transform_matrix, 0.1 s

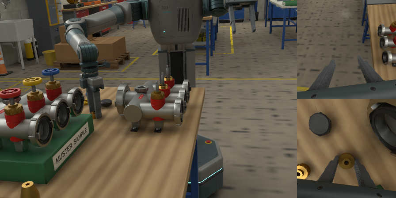R 733 -360 15, -1 0 -100, 79 62 -1, 48. L 584 277 312, 61 1 -79, 3 -100 0, 70. Base. Camera 1989 -26 513, -94 -8 -33, -6 100 -6
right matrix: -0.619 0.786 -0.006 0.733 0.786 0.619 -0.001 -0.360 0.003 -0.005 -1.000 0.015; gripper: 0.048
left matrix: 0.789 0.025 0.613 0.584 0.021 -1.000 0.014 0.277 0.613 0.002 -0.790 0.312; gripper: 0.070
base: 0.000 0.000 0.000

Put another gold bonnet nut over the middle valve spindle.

right matrix: -0.636 0.772 -0.008 0.733 0.772 0.636 -0.001 -0.359 0.004 -0.007 -1.000 0.045; gripper: 0.038
left matrix: 0.790 0.025 0.613 0.584 0.021 -1.000 0.014 0.277 0.613 0.002 -0.790 0.312
